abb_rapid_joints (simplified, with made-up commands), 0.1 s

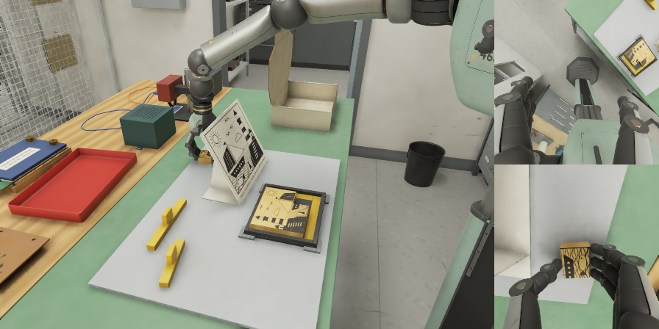R joints 78 63 -119 47 -54 21 109, 466 -675 37, 1 0 -100, 90 -44 1, 42, tips 0 -31 145, 23 29 147, 0 29 147, -23 28 147. L joints 155 36 -100 131 -75 58 -82, 311 126 523, 0 0 -100, 0 -100 0, 126, tips 0 76 145, 23 -74 147, 0 -74 147, -23 -74 147. Torso joints 904. Base. Camera 728 335 611, -32 -79 -52, -92 38 -1
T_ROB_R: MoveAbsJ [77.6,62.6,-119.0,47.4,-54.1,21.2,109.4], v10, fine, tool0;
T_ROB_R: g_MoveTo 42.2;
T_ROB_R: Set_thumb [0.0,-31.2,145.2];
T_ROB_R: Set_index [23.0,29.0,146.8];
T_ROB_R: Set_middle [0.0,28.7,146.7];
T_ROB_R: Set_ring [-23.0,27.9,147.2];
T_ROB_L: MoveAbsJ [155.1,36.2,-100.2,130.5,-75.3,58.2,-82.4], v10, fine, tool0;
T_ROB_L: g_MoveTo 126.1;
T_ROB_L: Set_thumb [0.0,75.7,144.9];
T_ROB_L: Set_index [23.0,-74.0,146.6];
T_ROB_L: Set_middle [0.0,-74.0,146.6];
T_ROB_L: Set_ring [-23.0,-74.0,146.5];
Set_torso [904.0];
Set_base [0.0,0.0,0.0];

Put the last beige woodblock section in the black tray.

T_ROB_R: MoveAbsJ [77.4,62.5,-119.0,47.2,-54.0,21.4,109.3], v20, fine, tool0;
T_ROB_R: g_MoveTo 25.5;
T_ROB_R: Set_thumb [0.0,-19.2,142.2];
T_ROB_R: Set_index [23.0,23.0,145.8];
T_ROB_R: Set_middle [0.0,23.7,145.7];
T_ROB_R: Set_ring [-23.0,21.9,145.2];
T_ROB_L: MoveAbsJ [155.1,36.1,-100.3,130.5,-75.3,58.2,-82.5], v10, fine, tool0;
Set_base [0.1,0.0,0.0];
